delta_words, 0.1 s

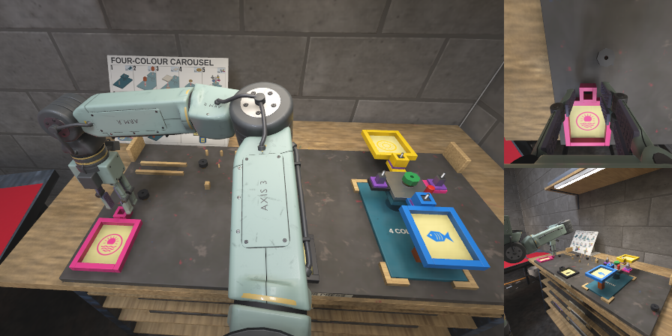R -336 485 394, 0 100 0, 100 0 -5, 43. Base. Camera 554, 0 68 73, 100 0 0

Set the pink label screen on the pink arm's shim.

R down 4 away 1 tipaway 0 B500500500
